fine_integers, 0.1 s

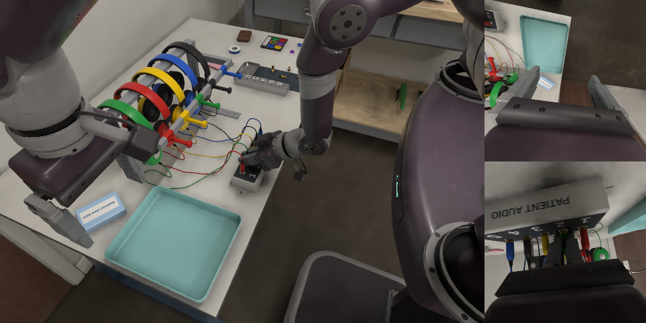R 470 -91 65, 76 2 -65, -3 100 0, 12. L 498 278 353, 0 0 -100, 0 100 0, 94. Base. Camera 254 390 673, 28 -59 -76, -91 -41 -1
47011,-9116,6505,-316,22726,124,1178,49819,27842,35350,-1,-31393,15,9400,0,0,0

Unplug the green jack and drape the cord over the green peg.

47025,-9113,7149,-309,22711,132,0,49795,27857,35365,-1,-31399,25,9400,-8,1,5
